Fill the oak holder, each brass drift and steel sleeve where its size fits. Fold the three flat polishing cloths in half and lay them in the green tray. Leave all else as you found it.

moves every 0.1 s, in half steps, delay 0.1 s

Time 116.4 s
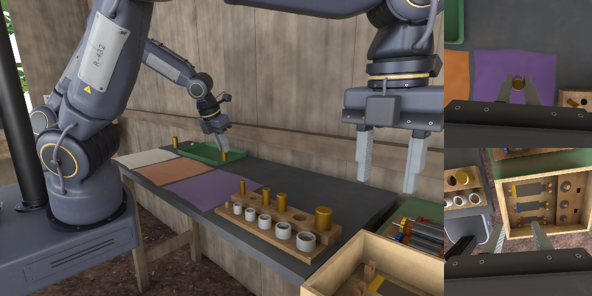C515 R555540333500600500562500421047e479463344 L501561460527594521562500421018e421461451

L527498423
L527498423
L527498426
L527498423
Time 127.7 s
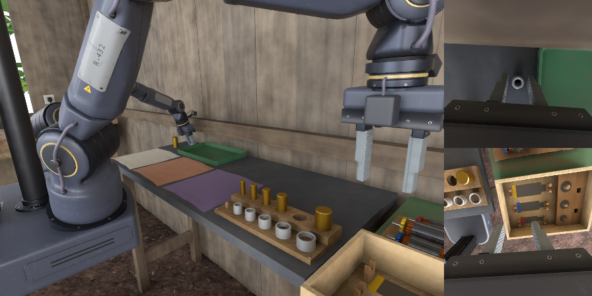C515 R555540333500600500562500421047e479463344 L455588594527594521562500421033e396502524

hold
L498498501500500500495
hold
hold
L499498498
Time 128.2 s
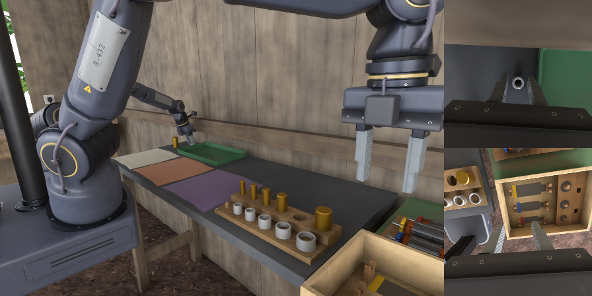C515 R555540333500600500562500421047e479463344 L455588594527594521562500421028e396502524

L499498498500500500495
hold
L499498498500500500495
hold
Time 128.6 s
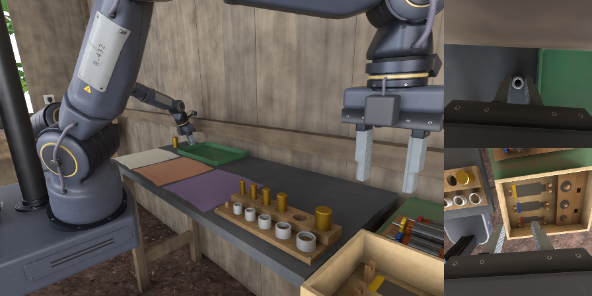C515 R555540333500600500562500421047e479463344 L455588594527594521562500421019e397502524

L499498498500500500495
hold
L497498500
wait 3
L499484498
L499466498
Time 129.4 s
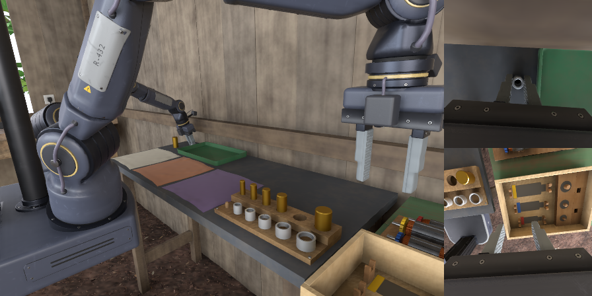C515 R555540333500600500562500421047e479463344 L455587594527594521562500421019e396502524

L499446498
L498438494
L504440476
L510454453
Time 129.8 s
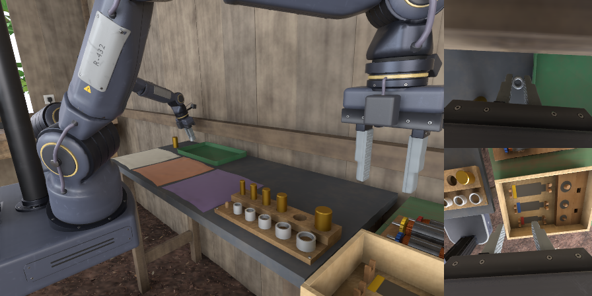C515 R555540333500600500562500421047e479463344 L456576592527594521562500421019e395494521

L515474433
L514490423e493448472
L516498419
L517498421
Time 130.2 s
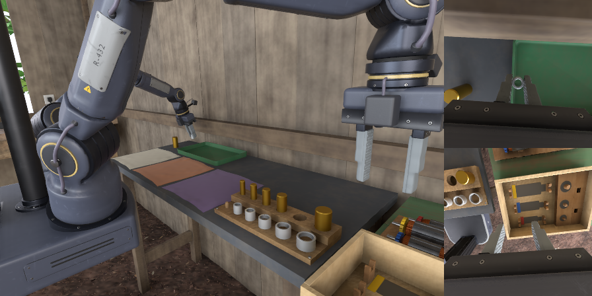C515 R555540333500600500562500421047e479463344 L459573578527594521562500421019e394483515

L517498421
L517498418
L517500418
L519500419
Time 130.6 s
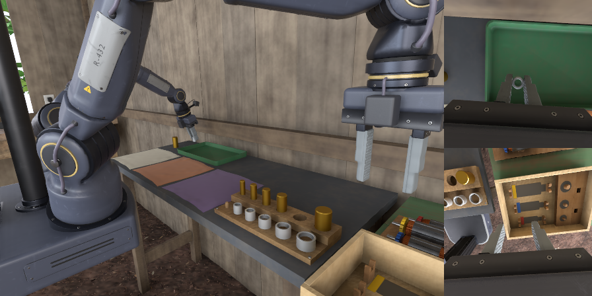C515 R555540333500600500562500421047e479463344 L463573561527594521562500421019e396474508

L516498422
L516498419
L517498418
L517500421
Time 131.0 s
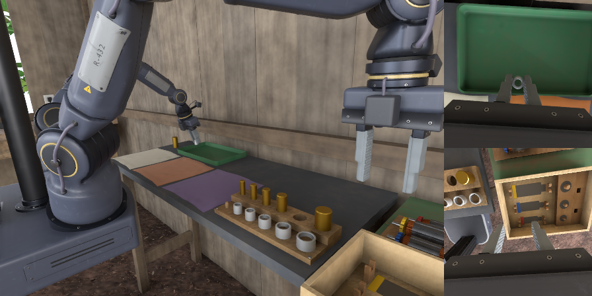C515 R555540333500600500562500421047e479463344 L467573545527594521562500421019e399469500

L517498421
L517498421
L517498421
L517500421
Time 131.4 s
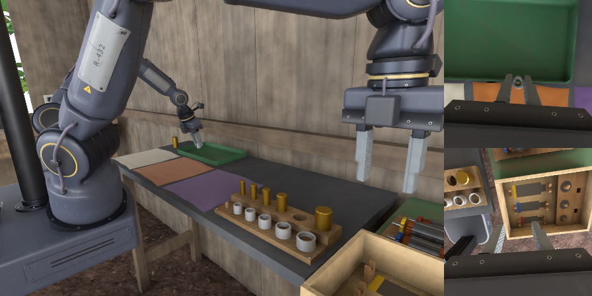C515 R555540333500600500562500421047e479463344 L471573528527594521562500421019e404464492

L516498419
L516498419
L516498419
L517500421
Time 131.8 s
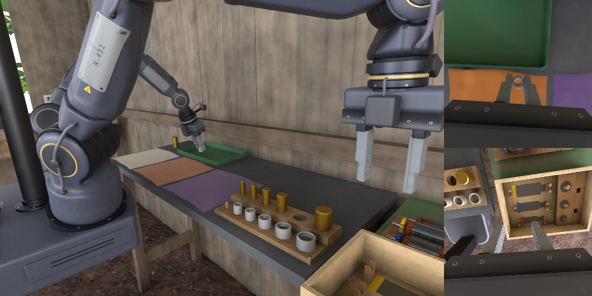C515 R555540333500600500562500421047e479463344 L476573510527594521562500421019e408461481

L517500421
L517498421
L514498420
L516498419
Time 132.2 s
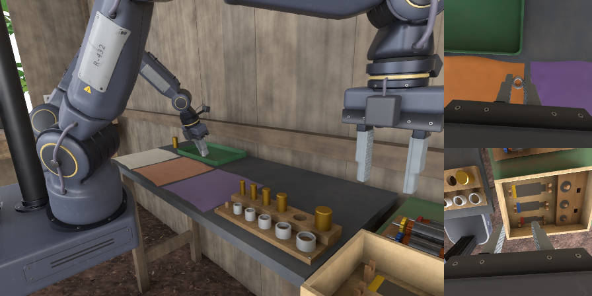C515 R555540333500600500562500421047e479463344 L479573495527594521562500421019e413459471

L516500419
L517500421
L517498421
L517498421
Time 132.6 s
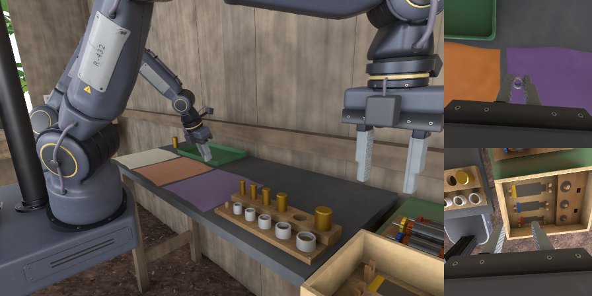C515 R555540333500600500562500421047e479463344 L484573479527594521562500421019e416459459

L516498422
L516498422
L517498421
L517500418
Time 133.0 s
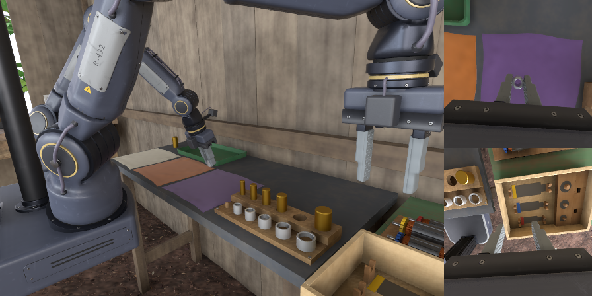C515 R555540333500600500562500421047e479463344 L488573462527594521562500421019e419460448

L517500421e512510456
L516498422e511510457
L516498422e508512457
L516498419e508516454
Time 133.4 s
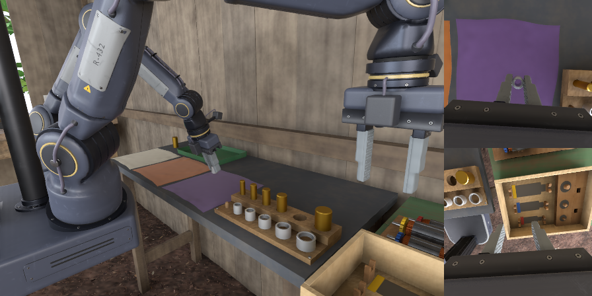C515 R555540333500600500562500421047e479463344 L492573446527594521562500421019e421462439

L516498419e508518454
L517498421e508518454
L516498422e510520455
L516498422e511522457
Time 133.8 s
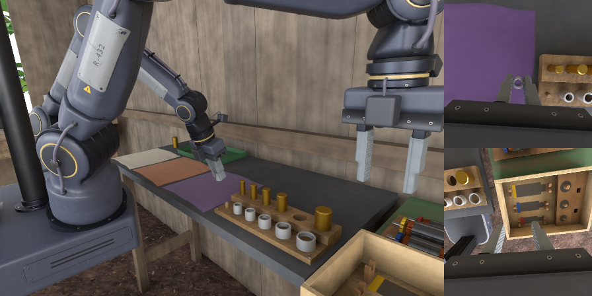C515 R555540333500600500562500421047e479463344 L496573429526594521562500421019e423465429

L516500422e509524458
L515506425e511528460
L511518444
L506528469
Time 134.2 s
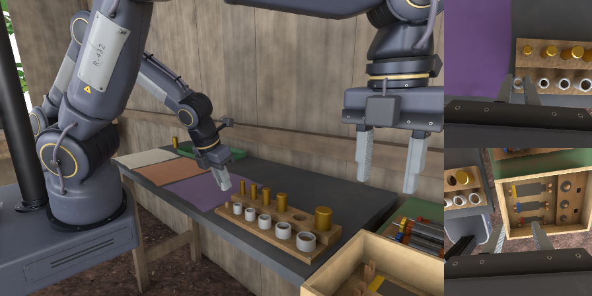C515 R555540332500600500562500421047e479463344 L499575414526594521562500421019e425471421

L501530489
L499522496
L497510500
hold
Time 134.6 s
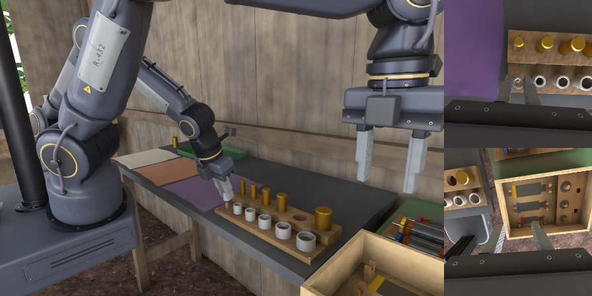C515 R555540333500600500562500421047e479463344 L500580413527594521562500421019e427474419

hold
L498498501
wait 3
L497498503
hold
hold
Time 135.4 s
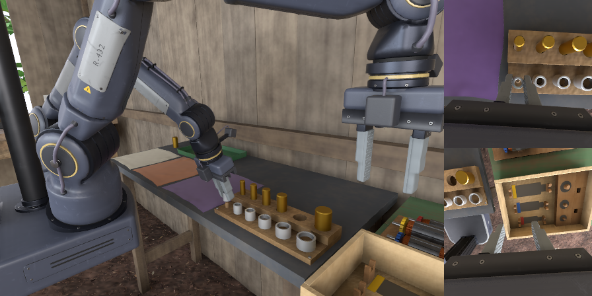C515 R555540333500600500562500421047e479463344 L500580413527594521562500421019e427474419

L497498500
hold
L497500500
L499502498
L499504498
L499506498
L497510500
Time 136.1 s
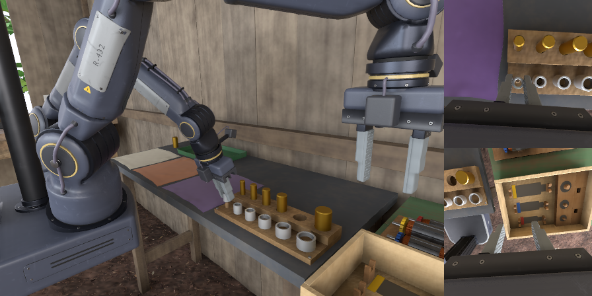C515 R555540333500600500562500421047e479463344 L500581413527594521562500421019e427474418

L498512501
L498512501
L497510500
L497508500
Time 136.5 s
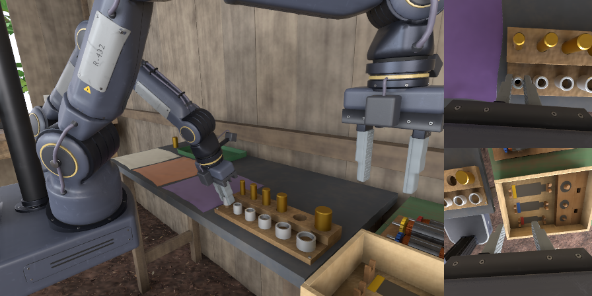C515 R555540333500600500562500421047e479463344 L500583413527594521562500421019e428476418

L497508500
L498506501
L498504501
hold
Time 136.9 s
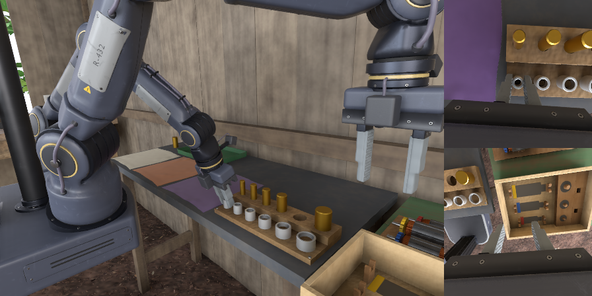C515 R555540333500600500562500421047e479463344 L500585413527594521562500421019e429477417

hold
L497500500500500500511
hold
hold
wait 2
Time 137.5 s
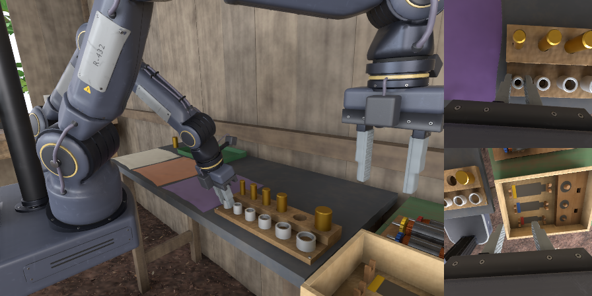C515 R555540333500600500562500421047e479463344 L500586413527594521562500421030e429477417

hold
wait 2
L498480501
L498458501
L497434500
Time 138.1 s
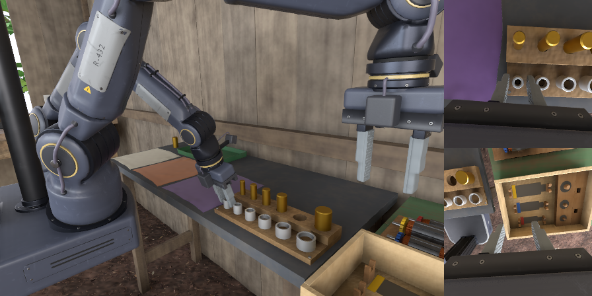C515 R555540333500600500562500421047e479463344 L500582413527594521562500421030e427475418

L494420505
L486424527
L478442555
L470468580
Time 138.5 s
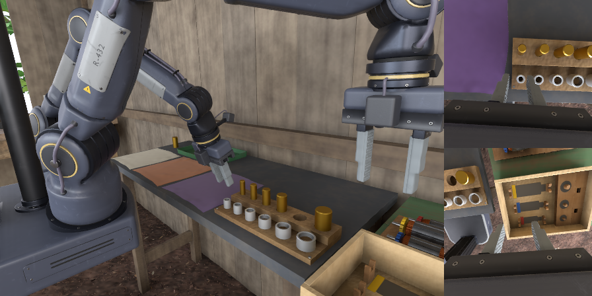C515 R555540333500600500562500421047e479463344 L498568418527594521562500421030e421466424

L465488595
L462498602
L462500602502500499503
L463500599
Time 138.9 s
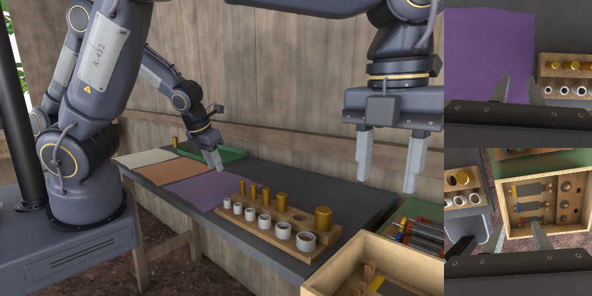C515 R555540333500600500562500421047e479463344 L491566438527594521562500421030e416459435

L461500597
L461498603
L462498602500500500505
L463500599
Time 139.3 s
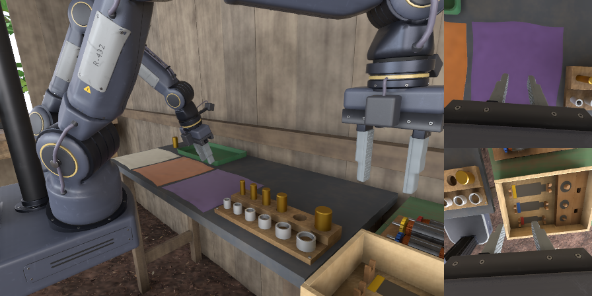C515 R555540333500600500562500421047e479463344 L483566458527594521561500421035e412455447

L461500600
L461500600
L463498599500498500504
L461500600
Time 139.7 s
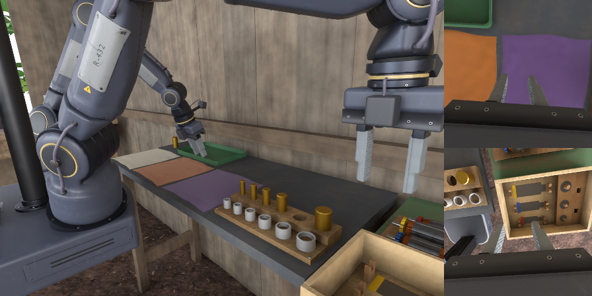C515 R555540333500600500562500421047e479463344 L475567479527594521562500421039e407453459

L464498600
L462500602
L461498600500500500503
L463500599
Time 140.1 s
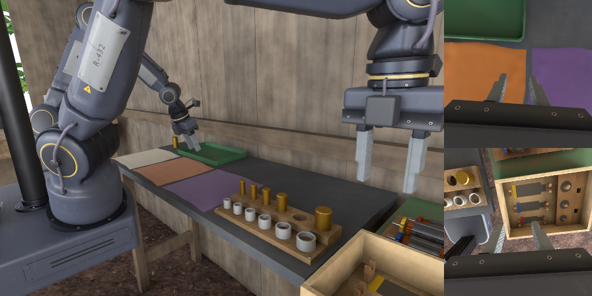C515 R555540333500600500562500421047e479463344 L468567499527594521562500422042e401453472

L463498599
L463500599
L463500599500500500503
L463500599
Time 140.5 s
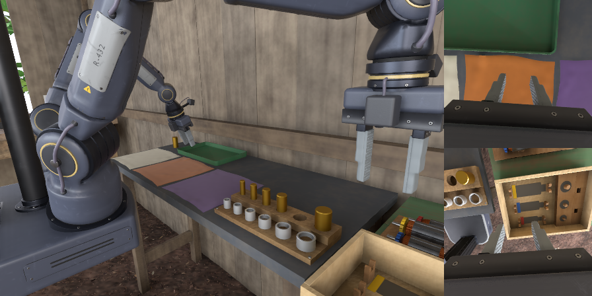C515 R555540333500600500562500421047e479463344 L461567520527594521562500421045e394456485

L461498600
L463498599
L461500600502500499504
L463500599
